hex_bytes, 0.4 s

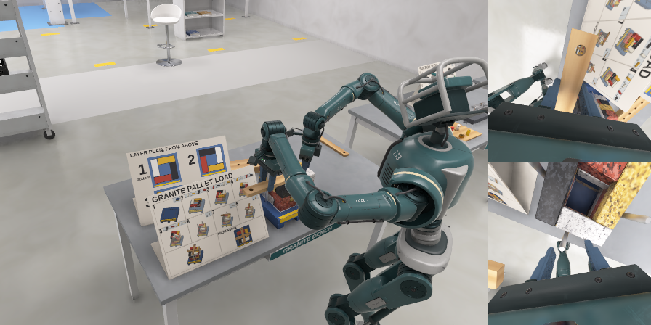R 279 781 1138, -1 100 0, 35 0 94, 56. L 115 735 968, -1 100 0, -55 0 84, 35. Base. Camera 1034, 3 56 83, 100 -5 0

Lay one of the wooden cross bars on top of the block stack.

8007FD9588027F77F9DAC800800800800800800FFF800800800
